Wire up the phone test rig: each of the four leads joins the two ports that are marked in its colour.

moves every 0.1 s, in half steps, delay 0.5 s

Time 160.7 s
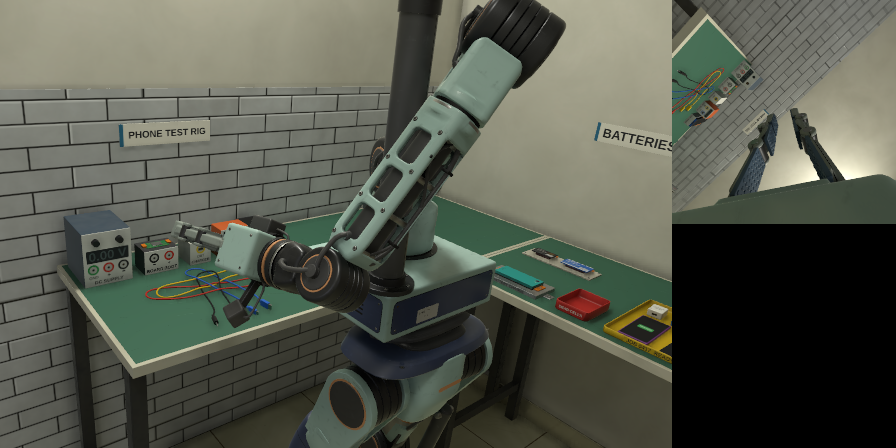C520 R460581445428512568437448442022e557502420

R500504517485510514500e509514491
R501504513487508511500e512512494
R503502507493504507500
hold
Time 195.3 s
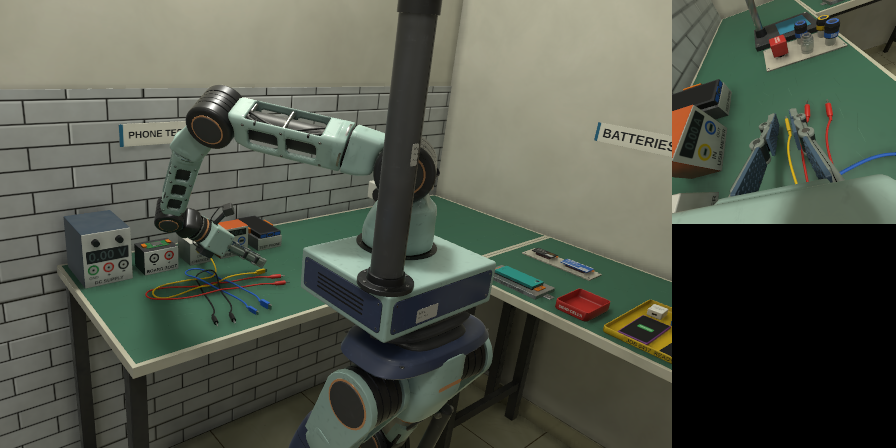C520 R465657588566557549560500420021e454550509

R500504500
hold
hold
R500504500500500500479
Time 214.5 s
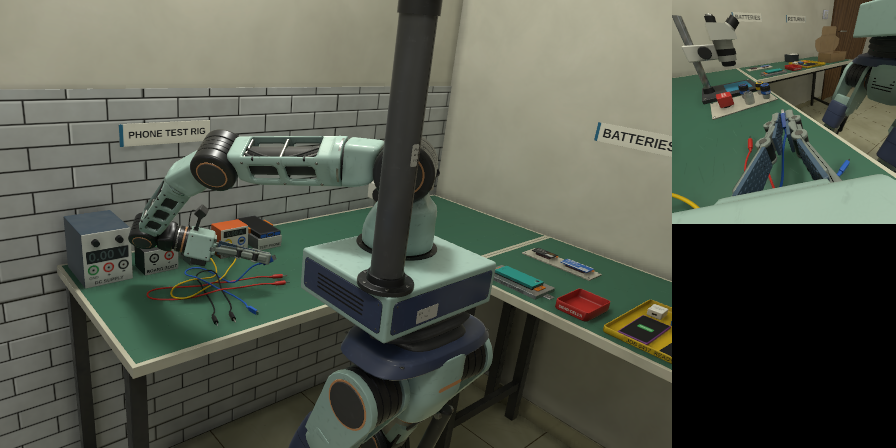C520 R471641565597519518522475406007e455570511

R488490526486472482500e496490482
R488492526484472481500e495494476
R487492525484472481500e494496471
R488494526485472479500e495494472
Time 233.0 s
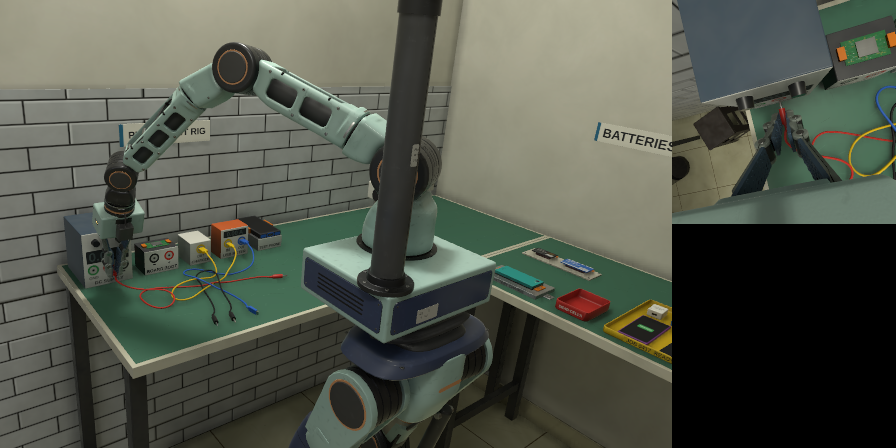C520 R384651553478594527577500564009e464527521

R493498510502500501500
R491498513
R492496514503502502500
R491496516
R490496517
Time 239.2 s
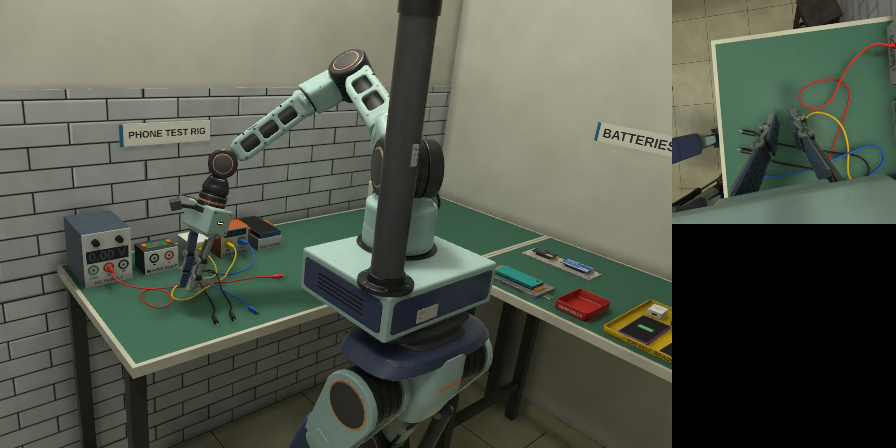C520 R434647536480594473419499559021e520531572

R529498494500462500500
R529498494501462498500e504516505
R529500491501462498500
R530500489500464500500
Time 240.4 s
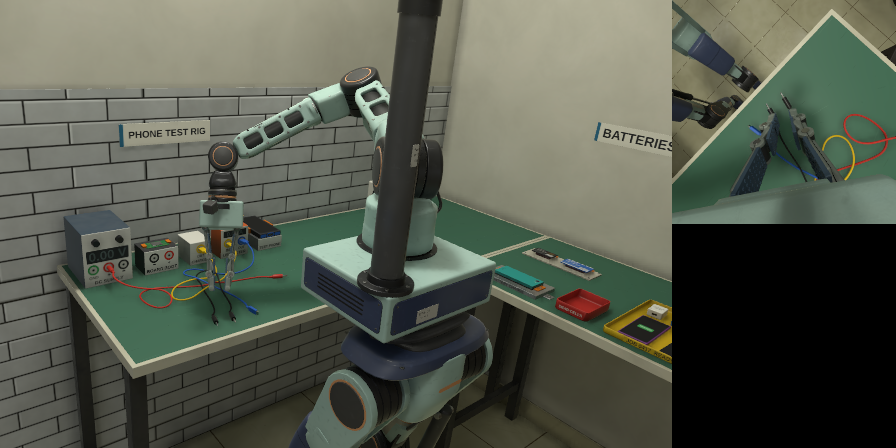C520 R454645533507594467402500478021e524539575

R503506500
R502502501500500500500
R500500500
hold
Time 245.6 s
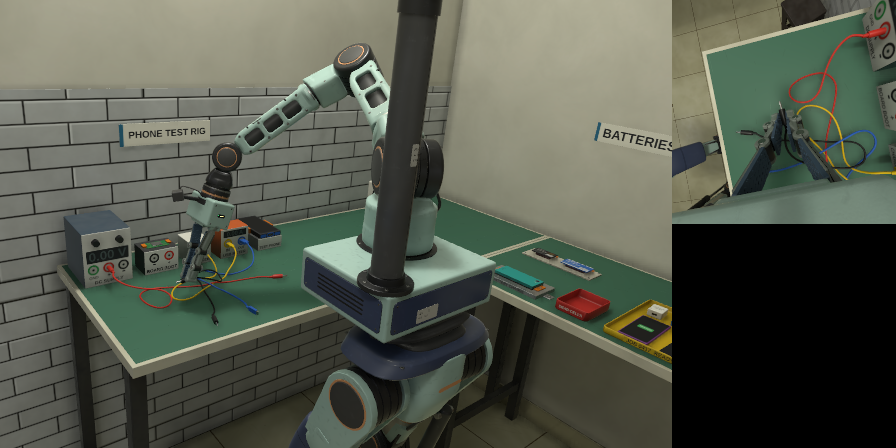C520 R432644541473594479438500579010e518524568

R473492510500536500500
R473492507502538501500
R473494507502538501500
R473492507500536500500
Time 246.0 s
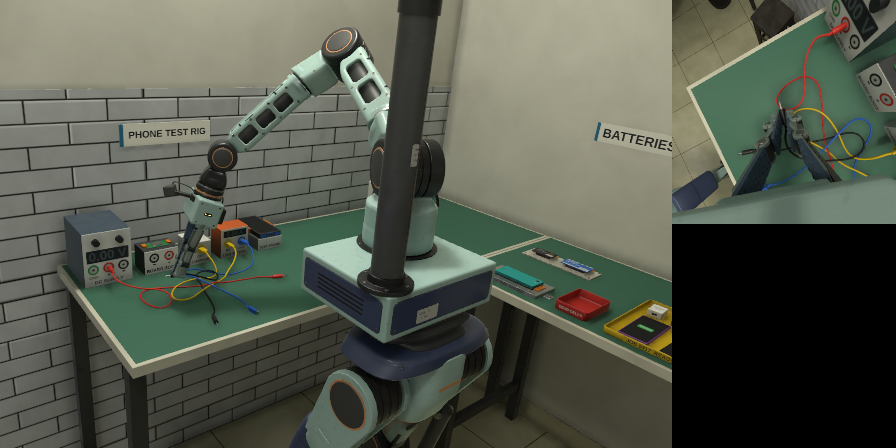C520 R426642543468594487462500593010e510516561

R473492507500536500500
R471492509500538500500
R470492508500538500500
R473492507500536500500
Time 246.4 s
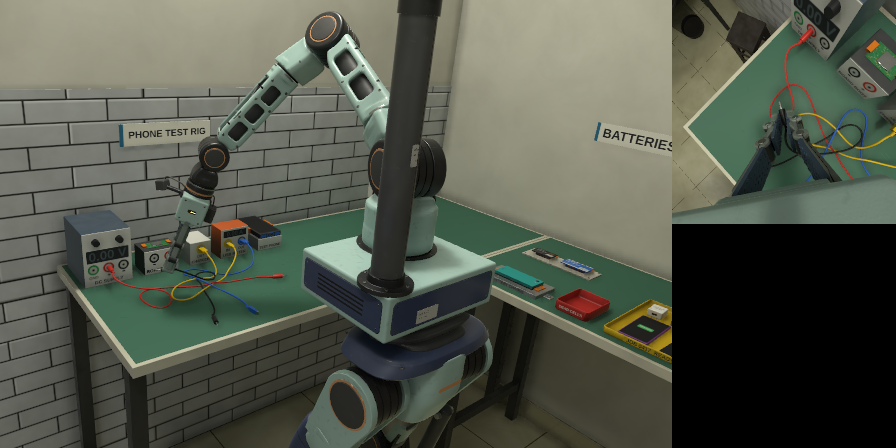C520 R420641545466594497490499599010e500509551

R473492507502536501500
R473494507502536501500
R469492509500536500500
R470492511500538500500e472510477
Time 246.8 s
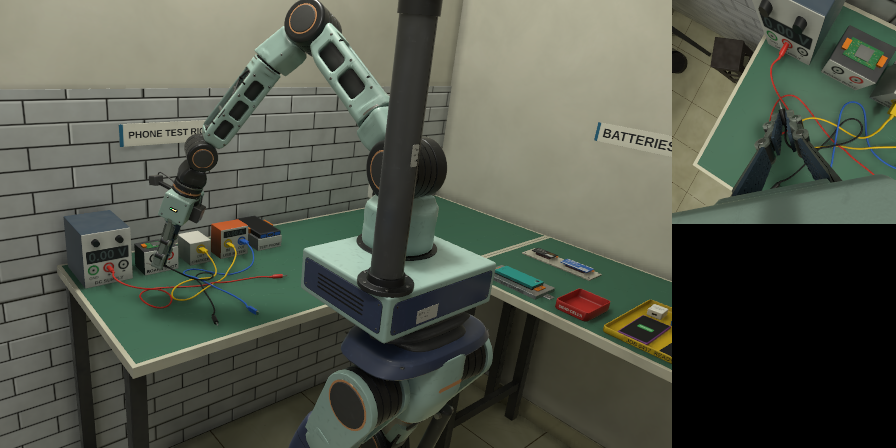C520 R413639547467594506518500598010e492505540

R470494511500536500500e474512478
R467494511500536500500e470516476
R469494512500532500500e474516481
R472494515502528501500e478518486
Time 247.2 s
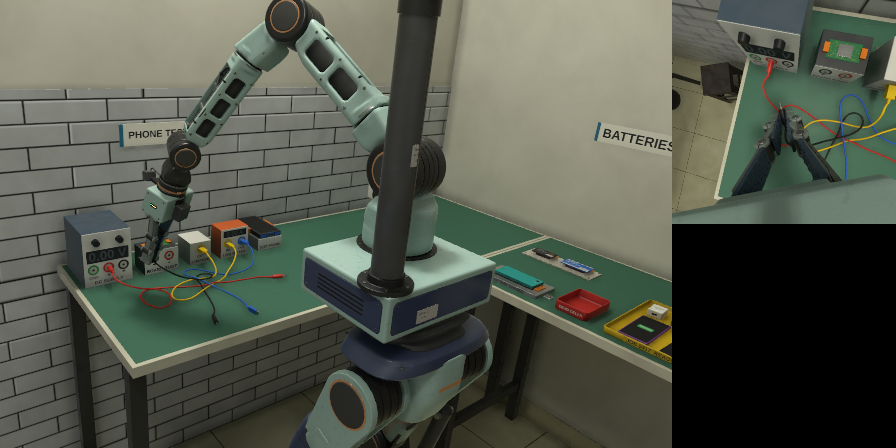C520 R407638548469594516545500589010e484505531

R477496515502520501500e483516493
R479498515502512501500e488514499
R488500513500506500500e493510503
R493500507
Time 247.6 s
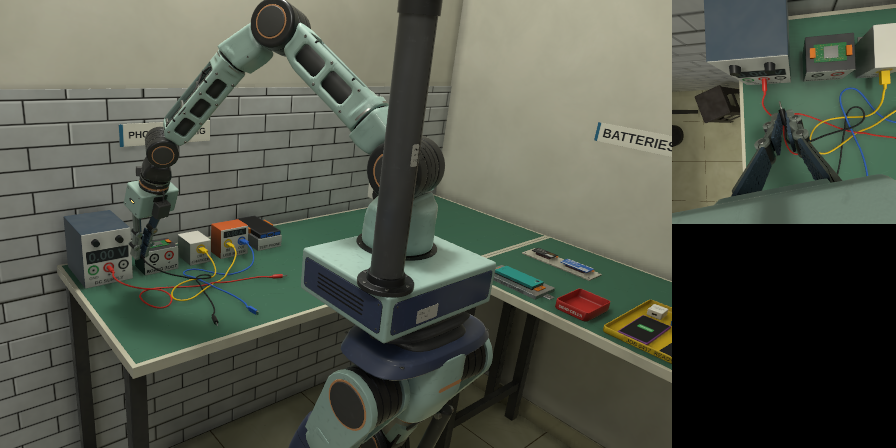C520 R400636551475594523568500574010e478508527

hold
R500500500500502500500
hold
hold
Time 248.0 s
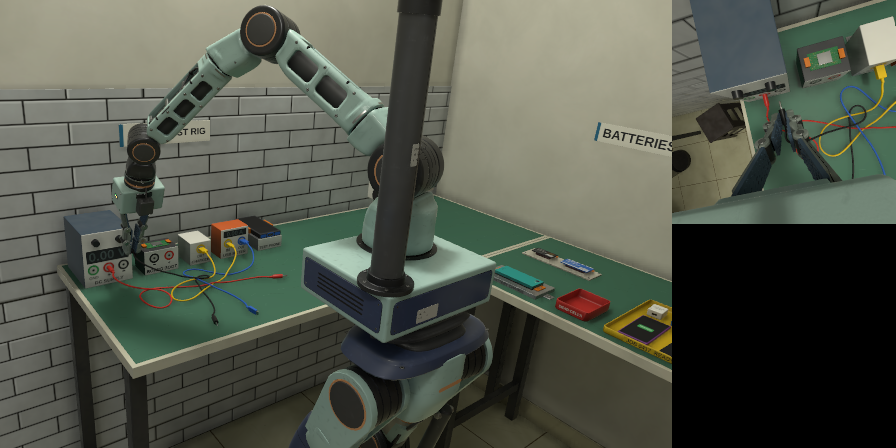C520 R395636554478594527577499564010e475512527

hold
hold
R498528503
R496554505
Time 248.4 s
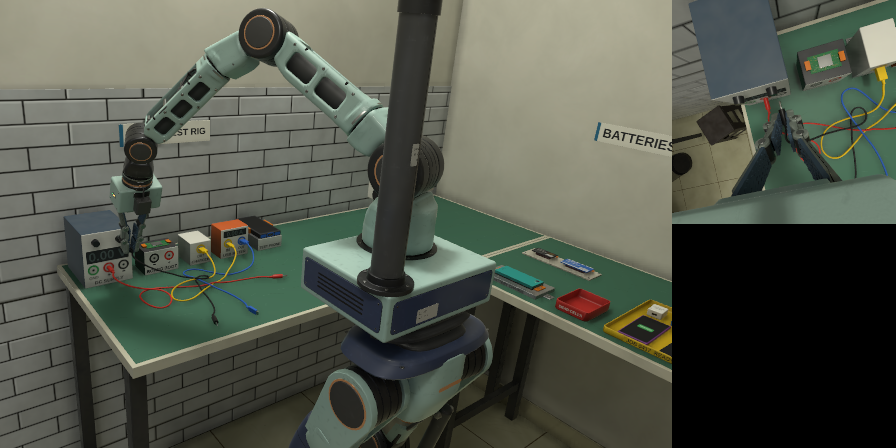C520 R395636555479594527578500563010e475512527

R495564506
R494554508
R491538513
R488522513
R491510513
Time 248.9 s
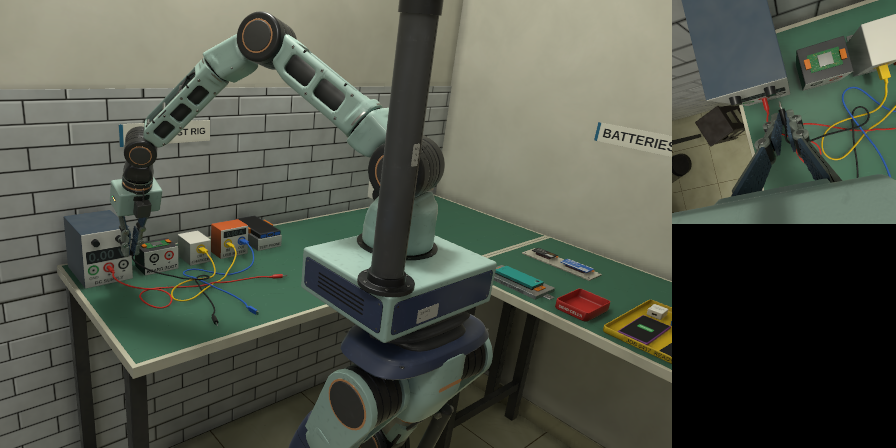C520 R394642555479594527578499563010e473516527

R493502510
R492498511
R492498511
R494498508502500501500
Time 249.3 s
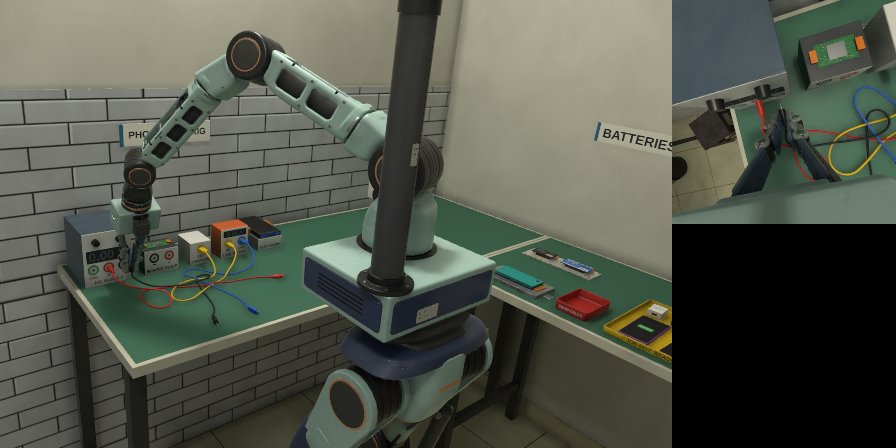C520 R392650558479594527578499563010e469523528

R496498505502500501500
hold
hold
R495498506
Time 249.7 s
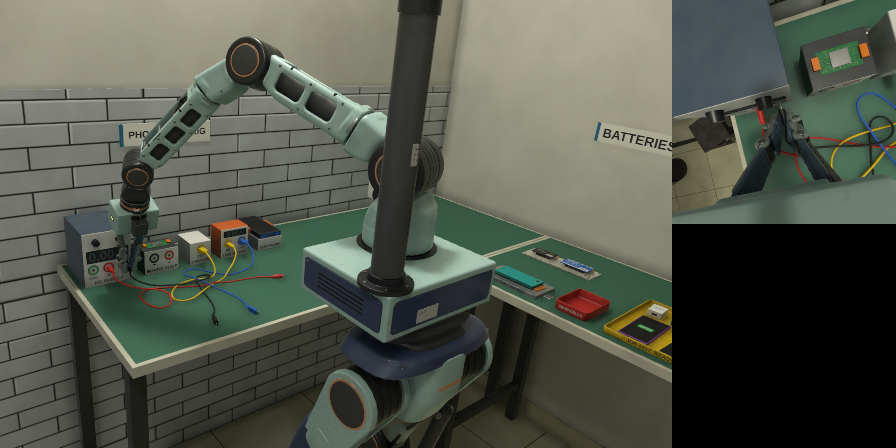C520 R391651560479594526578500563010e469525530

R492498511
R492498514503500502500
R491496516
R490496517
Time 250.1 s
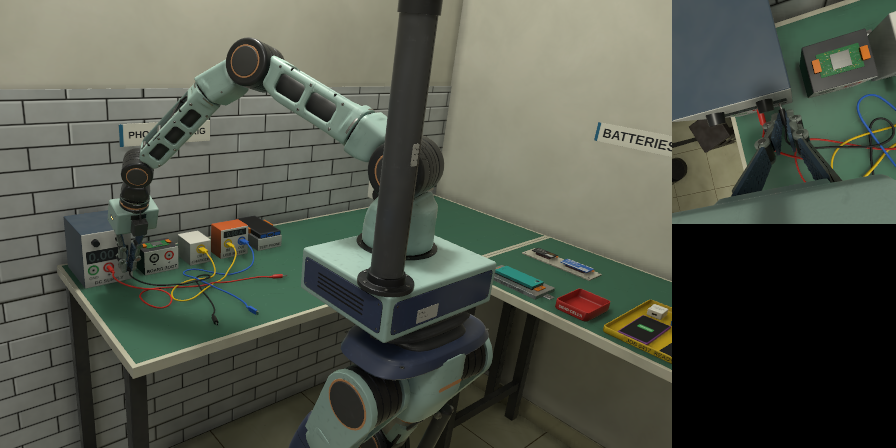C520 R391651560479594527577500563010e469525530

R489496519
R490496517
R491496516
hold
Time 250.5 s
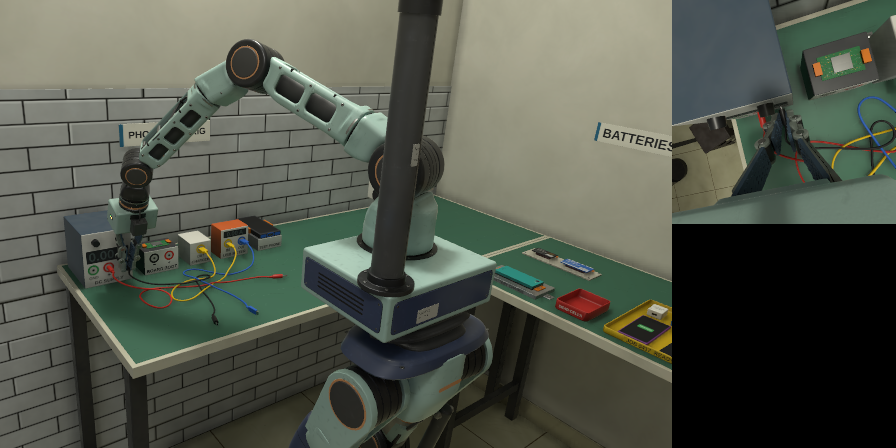C520 R390651561478594527577500563010e469526530

hold
R490494517504502505500
R489494519
R489494519505500504500
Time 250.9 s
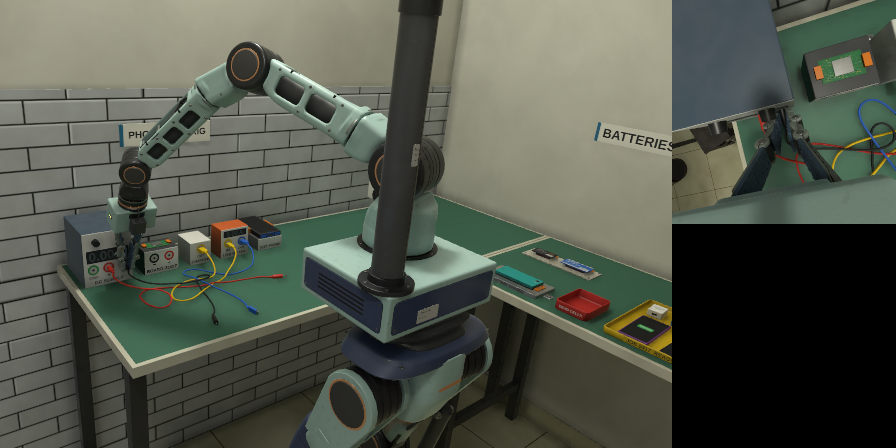C520 R389651562479594526577499563010e469527531

R490494517
R495496511503500502500
R499498504502500501500
R501500498
R504502495501500498500
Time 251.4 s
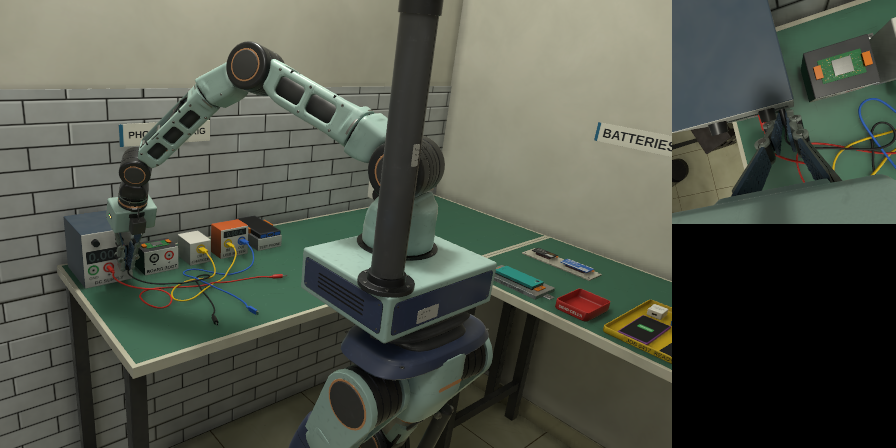C520 R389651562479594526578500563010e469527531

hold
hold
R504502495498500499511
hold
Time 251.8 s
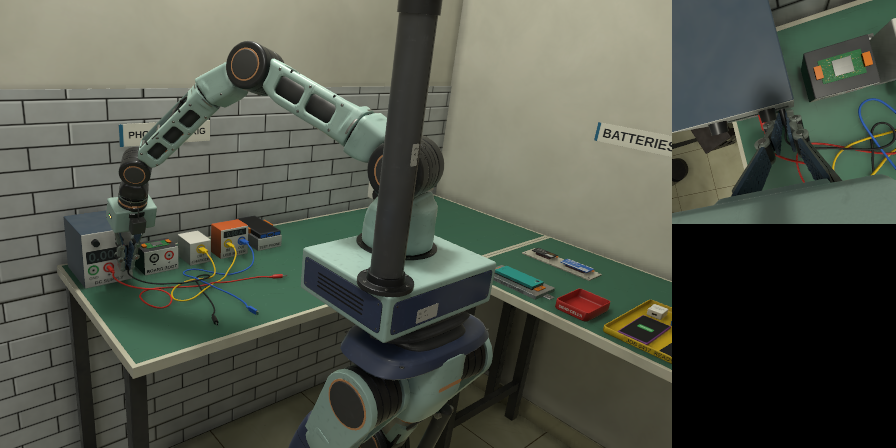C520 R389651562479594526578500563010e469527531

hold
hold
R504496498500498500500
R517478487500492500500
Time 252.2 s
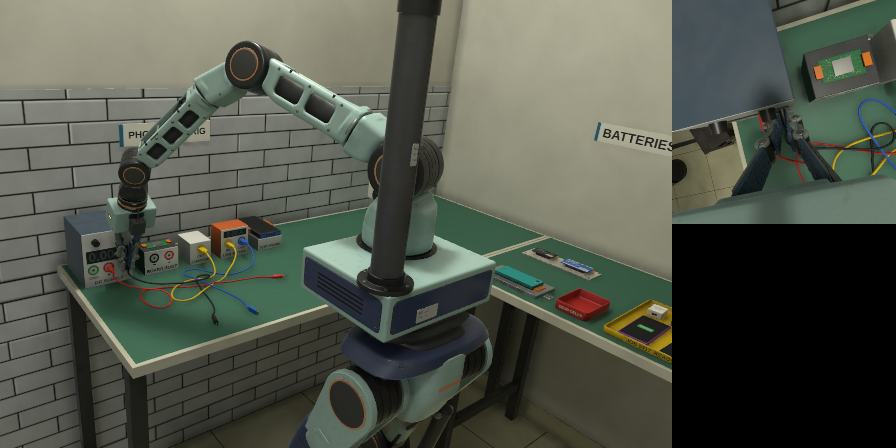C520 R389651562479594527578499563011e469527530

R528462475500482500500
R537468470500472500500
R543488472500466500500e536460516
R542502473498464499500
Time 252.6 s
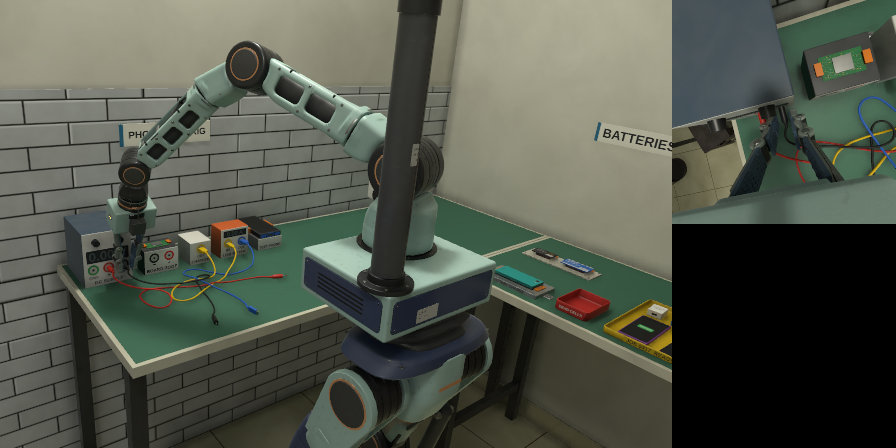C520 R390651561479594526577499564021e469526530

R540508475498464499500
R539514474498464499500
R536516477500464500500
R537518480500464500500
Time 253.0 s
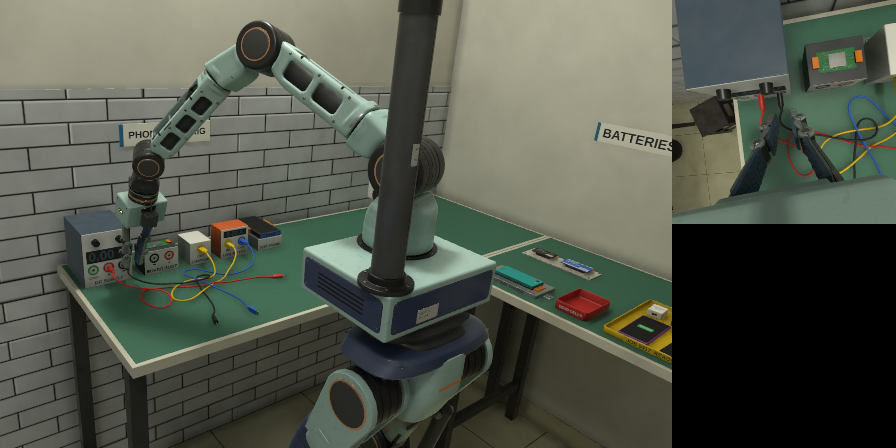C520 R397645555474594522563499577021e476515531

R537518480500464497500
R536516481500462497500
R533512482500462500500
R532510483500464500500
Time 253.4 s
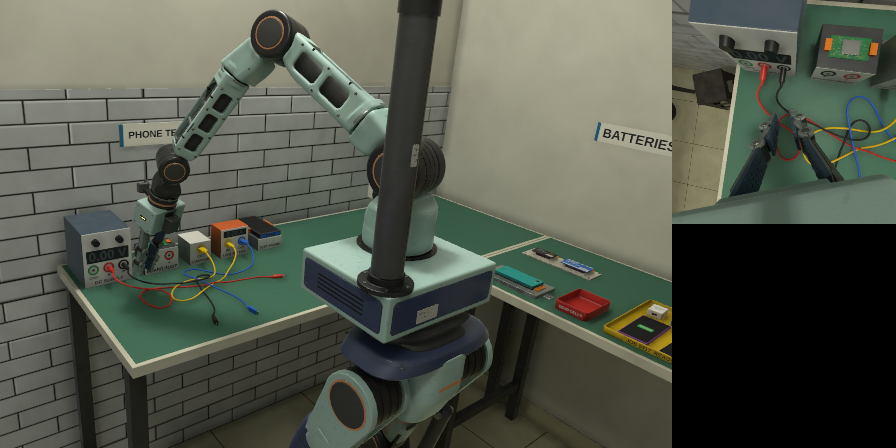C520 R406647549469594514540499592021e481512535

R529508484498464499500
R528506485498464499500
R527504490500464500500
R524502488500462500500
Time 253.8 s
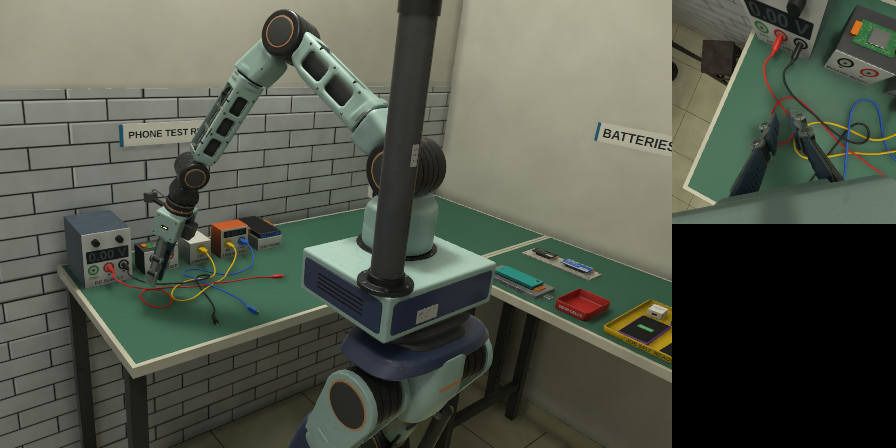C520 R413651545467594505512499599021e486512541

R523500489498462499500
R521496491498464499500
R520494492500464500500
R519492491500462500500
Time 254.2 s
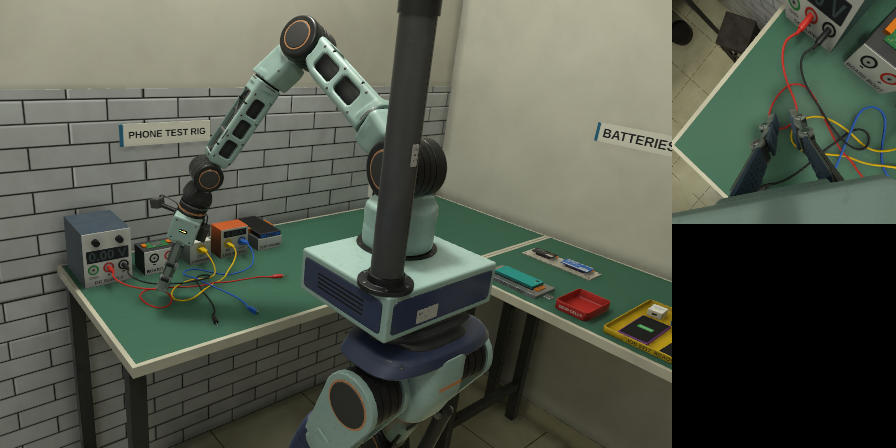C520 R420652542467594496485499599021e495515552

R517490493498464499500
R516490494498464499500
R516490494500462500500e535536527
R516490494500462500500
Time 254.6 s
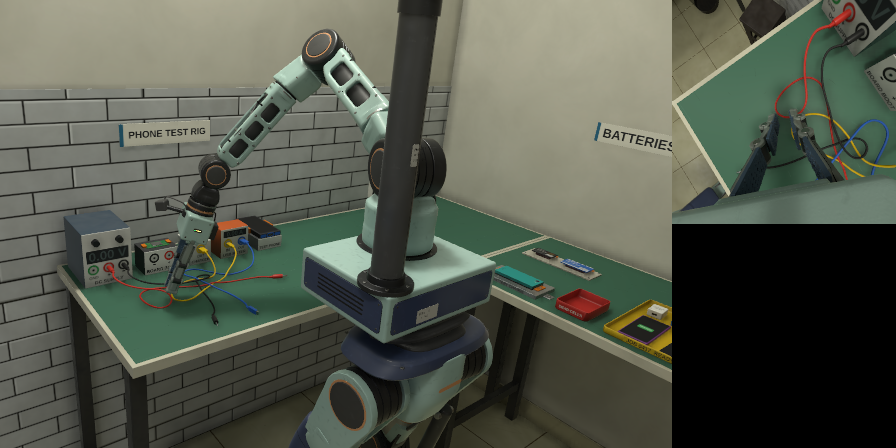C520 R424651540470594487457499590021e506522562

R517490493500464500500
R519492491500464500500
R519494491498464499500
R520494490498462499500
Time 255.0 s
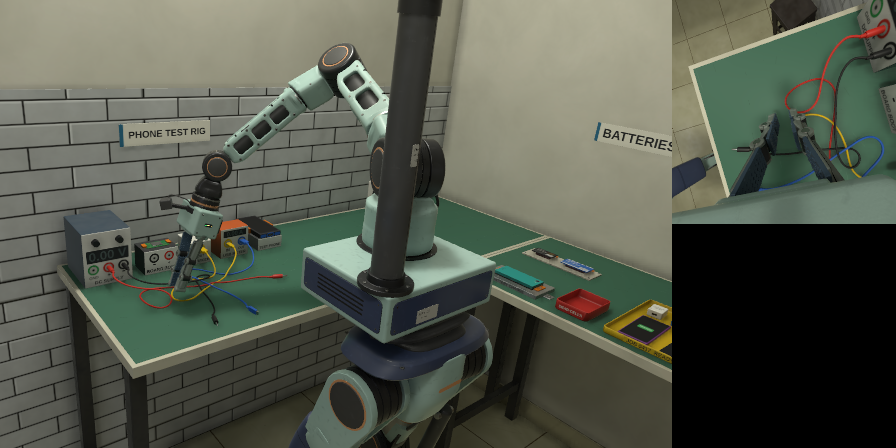C520 R428648539475594478434500575021e514529569

R520494490500462500500
R520494490500464500500
R521496488500464500500
R521498488500464500500e501518506
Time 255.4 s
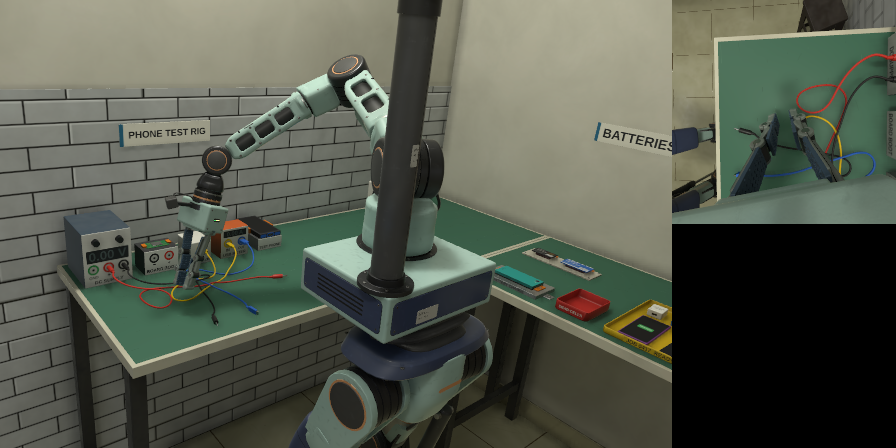C520 R432646537482594472416500554021e518534572

R524498488498464499500e499518504
R524498488498462499500e496514502
R525498486501464498500e494510501
R523500485501464498500
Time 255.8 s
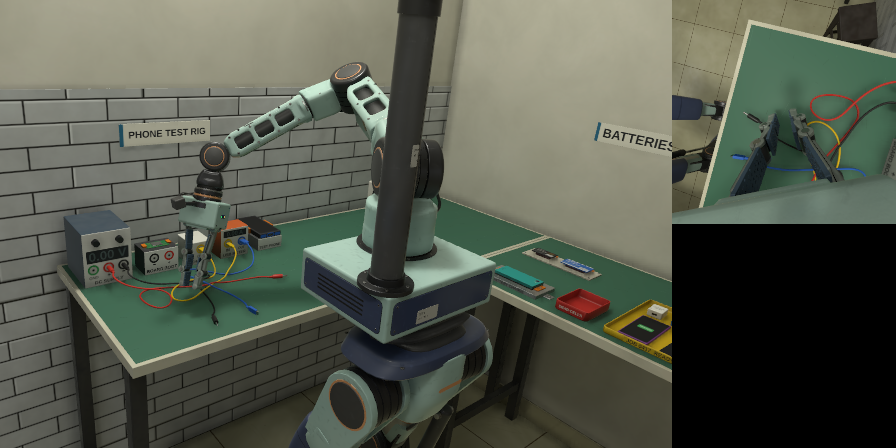C520 R437645535490594468404500528021e519537573

R523502485500462500500
R523504485500464500500
R524504488500466500500
R520506490498470499500
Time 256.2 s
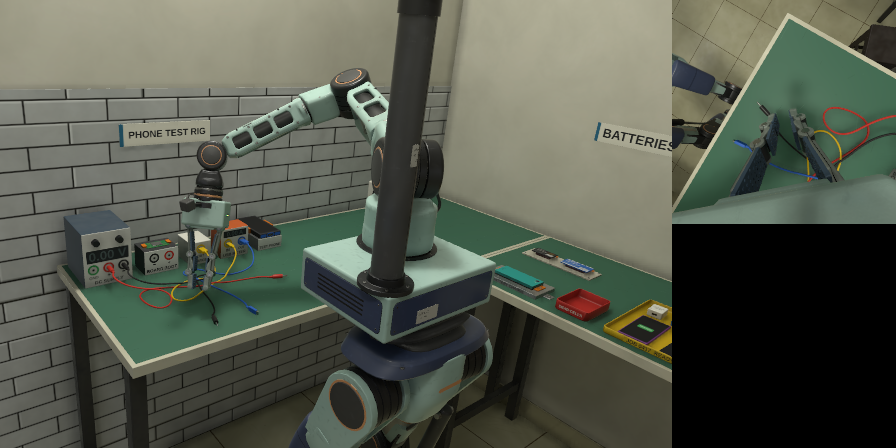C520 R442644532500594467400500500021e519540574

R517508490498476499500
R510510493500484500500
R508512496500490500500
R504508498
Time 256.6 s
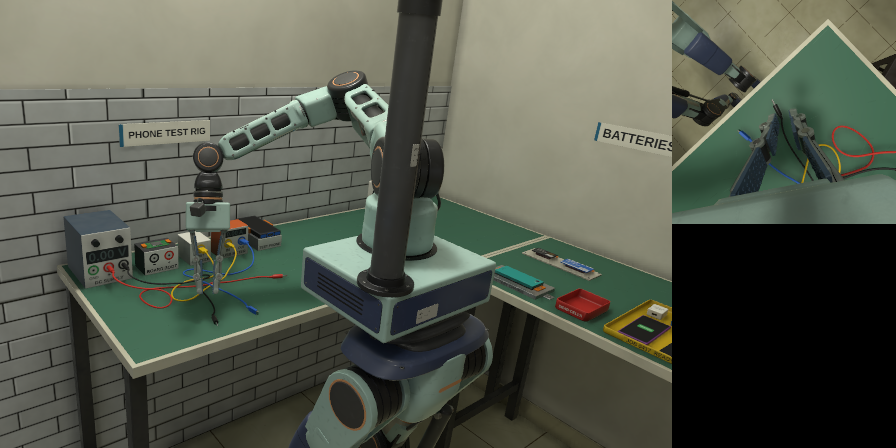C520 R447645529509594468404500472021e517541574

R501504498500498500500
hold
hold
hold
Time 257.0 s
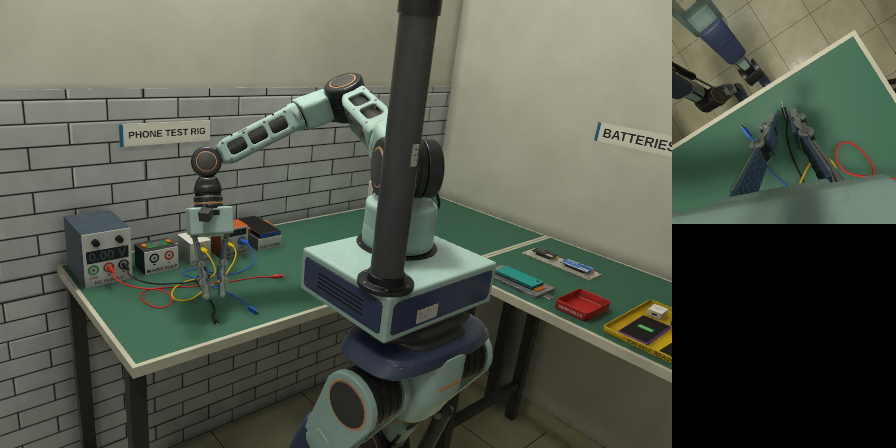C520 R450647527514594469408500460021e516543574

R500522497
R500544497e489530502
R498550499e489534502
R500544500e490528500
R501530498e493518500
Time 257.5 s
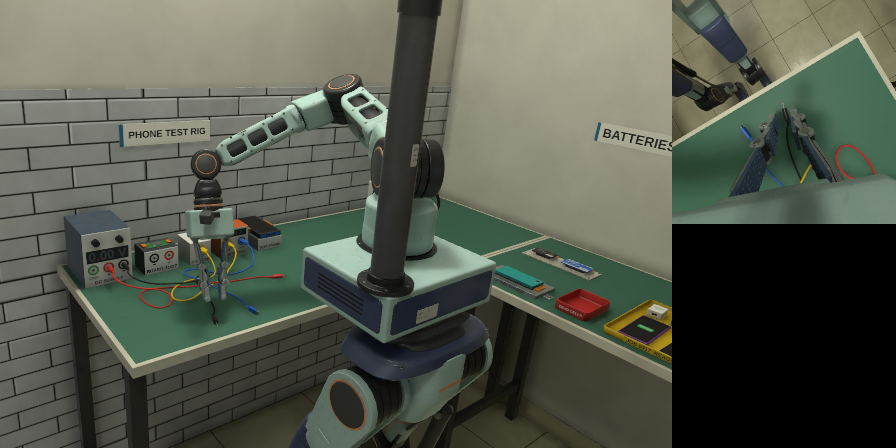C520 R450648527514594469409500459021e515543574

R501520498e497512500
R499510502
R499506502
hold
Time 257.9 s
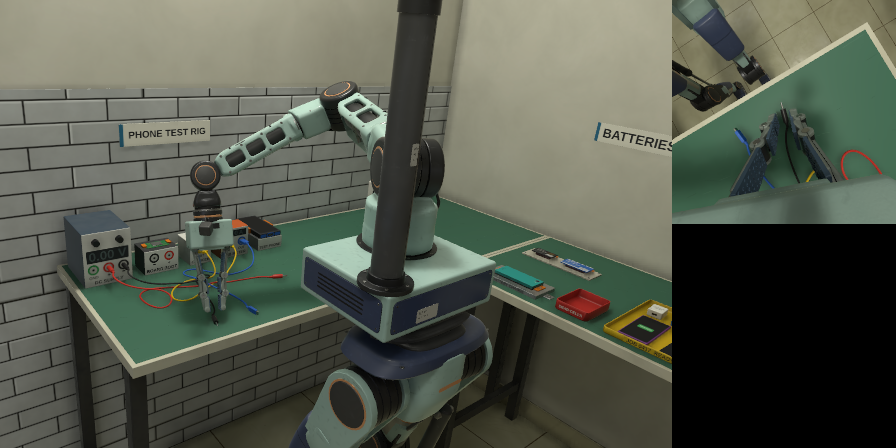C520 R450656527514594469409500459021e513549574

R499508502
hold
hold
R499508502500500500490
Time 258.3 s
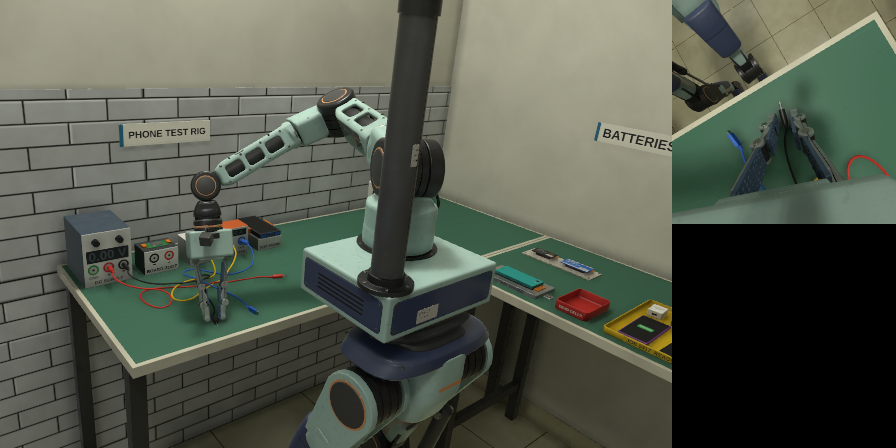C520 R450660526514594469409500459021e512551574

R499508502500500500490
R500508500500500500490
R502506501500500500489
hold
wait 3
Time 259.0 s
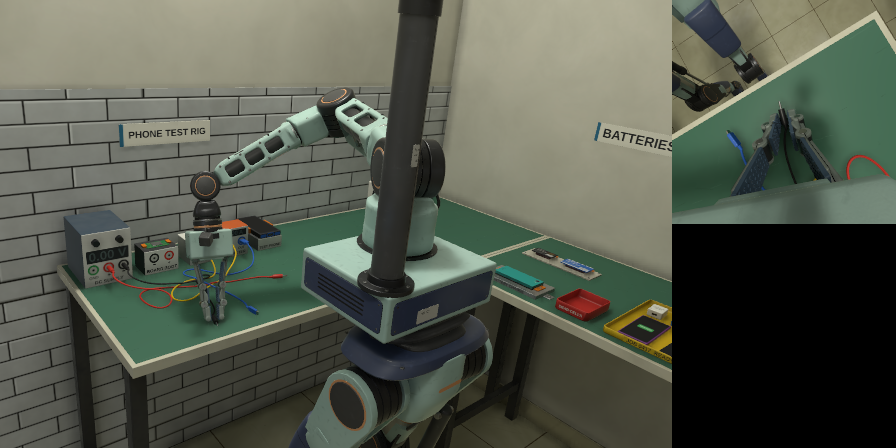C520 R450660526514594469409500459011e512551574

R498492503500506500500
R495466506500514500500
R492450511500522500500
R488454516500530500500
